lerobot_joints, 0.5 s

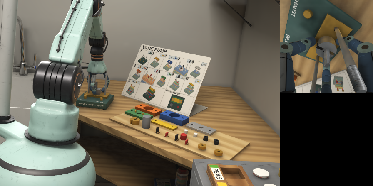R joints -35 40 81 -6 52 10, 469 334 65, 1 0 -100, 88 47 1, 47, tips 0 -32 146, 27 15 147, -27 16 147. Torso joints 275. Base. Camera -626 -762 558, 76 57 -31, 62 -78 7
{"j1.pos": -34.8, "j2.pos": 40.2, "j3.pos": 81.1, "j4.pos": -6.4, "j5.pos": 51.8, "j6.pos": 10.3, "grip.pos": 33, "thumb_x.pos": 0.0, "thumb_y.pos": -32.1, "thumb_z.pos": 146.2, "index_x.pos": 27.1, "index_y.pos": 15.4, "index_z.pos": 146.5, "middle_x.pos": -27.3, "middle_y.pos": 15.7, "middle_z.pos": 146.8, "t1.pos": 274.6, "forward.pos": 0.0, "left.pos": 0.0, "turn_left.pos": 0.0}

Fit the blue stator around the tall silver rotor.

{"j1.pos": -35.0, "j2.pos": 38.3, "j3.pos": 80.5, "j4.pos": -6.2, "j5.pos": 54.3, "j6.pos": 10.1, "grip.pos": 35, "thumb_x.pos": 0.0, "thumb_y.pos": -32.8, "thumb_z.pos": 146.1, "index_x.pos": 28.8, "index_y.pos": 16.5, "index_z.pos": 146.5, "middle_x.pos": -29.0, "middle_y.pos": 16.3, "middle_z.pos": 146.8, "t1.pos": 274.6, "forward.pos": 0.0, "left.pos": 0.1, "turn_left.pos": 0.0}
